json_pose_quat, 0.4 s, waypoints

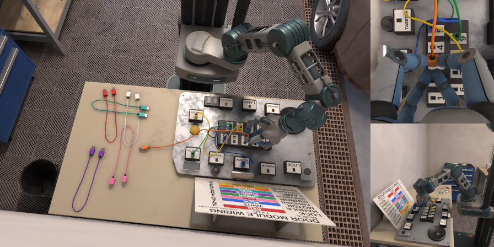R 472 240 125, 1 -48 -88, -70 62 -35, 12, tips 0 -22 156, 22 0 156, 0 9 150, -10 0 150. Base. Camera 830 6 1074, -38 -3 -93, -11 99 1
{"arm": {"position": [0.472, 0.240, 0.125], "rotation": [0.089, 0.370, -0.895, 0.231], "gripper": 0.012, "thumb": [0.000, -0.022, 0.156], "index": [0.022, 0.000, 0.156], "middle": [0.000, 0.009, 0.150], "ring": [-0.010, 0.000, 0.150]}, "base": [0.000, 0.000, 0.000]}

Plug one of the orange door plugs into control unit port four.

{"arm": {"position": [0.472, 0.245, 0.113], "rotation": [0.098, 0.374, -0.891, 0.240], "gripper": 0.000, "thumb": [0.000, -0.006, 0.149], "index": [-0.003, 0.000, 0.141], "middle": [0.000, -0.002, 0.143], "ring": [0.002, 0.000, 0.143]}}
